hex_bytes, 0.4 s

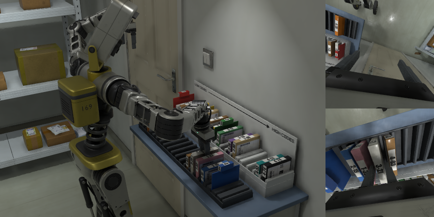R 148 835 1389, 13 99 7, -45 0 89, 28. L -203 545 2041, 0 100 0, -56 0 83, 110. Base. Camera 941, -1 41 91, 100 3 0

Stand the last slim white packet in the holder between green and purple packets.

8188068A0800800800BDD800800800800800800000800800800
